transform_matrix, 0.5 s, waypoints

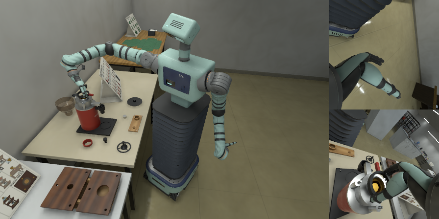R 425 -480 1001, 0 2 -100, 25 97 2, 68, tips 12 -1 105, 18 79 106, 3 79 105. L -130 396 653, -89 44 7, 31 49 82, 81, tips 13 10 103, 18 -89 104, 3 -90 105. Base. Camera 894 466 1633, -65 -44 -62, -59 81 5
right matrix: -0.968 0.252 0.002 0.425 0.252 0.967 0.016 -0.480 0.002 0.016 -1.000 1.001; gripper: 0.068; thumb: 0.012 -0.001 0.105; index: 0.018 0.079 0.106; middle: 0.003 0.079 0.105
left matrix: -0.330 0.306 -0.893 -0.130 -0.749 0.491 0.445 0.396 0.574 0.816 0.067 0.653; gripper: 0.081; thumb: 0.013 0.010 0.103; index: 0.018 -0.089 0.104; middle: 0.003 -0.090 0.105
base: 0.000 0.000 0.000

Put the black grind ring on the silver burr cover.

right matrix: -0.968 0.252 0.001 0.425 0.252 0.968 0.003 -0.481 0.000 0.004 -1.000 0.995; gripper: 0.053; thumb: 0.014 0.012 0.106; index: 0.018 0.072 0.107; middle: 0.003 0.074 0.105
left matrix: -0.331 0.305 -0.893 -0.130 -0.749 0.491 0.445 0.396 0.574 0.816 0.066 0.652
